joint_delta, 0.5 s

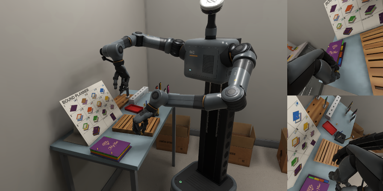R joints 86 81 -87 90 -70 88 9, 545 -277 289, 47 21 -86, -84 -18 -51, 34, tips 17 22 123, 26 72 125, 6 72 125, -13 40 67. L joints 53 30 -77 98 25 -61 65, 557 -68 88, 0 0 -100, -92 40 0, 6, tips 16 -34 123, 24 -56 124, 6 -57 124, -14 -42 56. Torso joints 756. Base. Camera 1095 661 639, -58 -74 -35, -77 63 -5

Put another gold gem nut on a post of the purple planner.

R445669490591558551525501t500501500i500499500m500500500r500500500 L500500500500500500500494t502484494i499509497m500509496r500500500 B500500500
